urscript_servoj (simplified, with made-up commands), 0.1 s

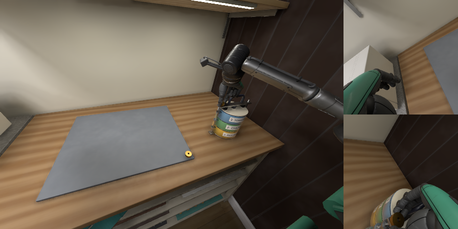R joints 92 76 -70 110 55 -102 83, 500 -429 198, 1 -1 -100, 52 -86 1, 21, tips 16 27 125, 24 62 126, 6 64 126, -10 43 56, -22 42 51. L joints 100 84 -53 124 84 -97 46, 419 332 313, 0 0 -100, -98 -17 0, 96, tips 15 12 123, 21 -106 124, 4 -106 125, -13 -107 122, -28 -104 102. Torso joints 225. Base. Camera 151 -33 460, 74 -32 -59, -36 -93 5
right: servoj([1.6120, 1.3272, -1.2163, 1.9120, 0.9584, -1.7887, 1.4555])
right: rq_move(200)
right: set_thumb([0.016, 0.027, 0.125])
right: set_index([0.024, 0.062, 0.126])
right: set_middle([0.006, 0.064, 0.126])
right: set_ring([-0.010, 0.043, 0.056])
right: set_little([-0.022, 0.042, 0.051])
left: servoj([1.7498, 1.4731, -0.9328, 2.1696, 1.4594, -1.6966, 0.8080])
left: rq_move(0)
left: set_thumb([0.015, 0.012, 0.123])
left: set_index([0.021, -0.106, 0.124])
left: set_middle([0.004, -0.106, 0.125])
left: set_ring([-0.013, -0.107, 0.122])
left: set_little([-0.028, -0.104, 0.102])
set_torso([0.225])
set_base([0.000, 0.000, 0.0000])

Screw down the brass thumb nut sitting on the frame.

right: servoj([1.6060, 1.3580, -1.2089, 1.9270, 0.9804, -1.7325, 1.3752])
right: rq_move(197)
right: set_thumb([0.016, 0.026, 0.125])
right: set_index([0.024, 0.064, 0.126])
right: set_middle([0.006, 0.065, 0.125])
right: set_ring([-0.011, 0.042, 0.057])
right: set_little([-0.022, 0.041, 0.052])
left: servoj([1.7501, 1.4733, -0.9325, 2.1706, 1.4596, -1.6970, 0.8087])
set_base([0.000, 0.000, -0.0003])
